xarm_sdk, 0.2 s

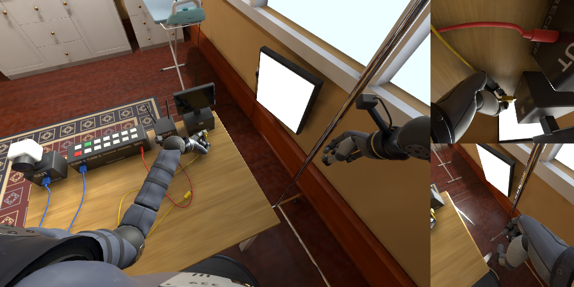R 475 -232 1004, -13 51 -85, 88 -33 -34, 11, tips 17 28 106, 17 66 108, 6 43 74, -10 40 66, -22 39 59. L 643 160 800, 96 -25 -15, 19 15 97, 1, tips 13 -33 125, 17 -54 126, 7 -43 68, -10 -41 60, -21 -40 55. Base. Head 12 53. Camera 143 -15 1450, 58 15 -80, 21 -98 -2
right.set_servo_cartesian([475.2, -231.8, 1003.6, -158.4, -23.8, 60.3])
right.set_gripper_position(102)
right.move_thumb(17.3, 28.1, 106.4)
right.move_index(17.4, 65.7, 107.8)
right.move_middle(6.1, 43.5, 73.9)
right.move_ring(-9.7, 40.0, 65.7)
right.move_little(-21.5, 38.6, 59.4)
left.set_servo_cartesian([643.2, 160.2, 800.0, 98.5, 11.0, 76.7])
left.set_gripper_position(9)
left.move_thumb(12.8, -32.8, 124.9)
left.move_index(16.8, -54.2, 126.4)
left.move_middle(6.8, -43.2, 67.8)
left.move_ring(-9.8, -41.1, 60.3)
left.move_little(-21.3, -39.6, 54.8)
base.move(0.0, 0.0, 0.0)
head.move(12.4, 53.1)

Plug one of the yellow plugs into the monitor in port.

right.set_servo_cartesian([475.1, -232.2, 1003.8, -158.4, -23.8, 60.3])
right.set_gripper_position(100)
right.move_index(17.3, 65.5, 107.7)
right.move_middle(6.3, 43.5, 74.3)
right.move_ring(-9.8, 39.9, 65.9)
right.move_little(-21.4, 38.6, 59.5)
left.set_servo_cartesian([648.4, 163.7, 799.4, 98.8, 12.4, 76.7])
left.set_gripper_position(0)
left.move_thumb(15.7, -44.6, 121.8)
left.move_index(18.3, -42.3, 122.6)
left.move_middle(6.8, -43.2, 64.9)
left.move_ring(-9.8, -42.1, 57.3)
left.move_little(-20.2, -40.6, 53.6)
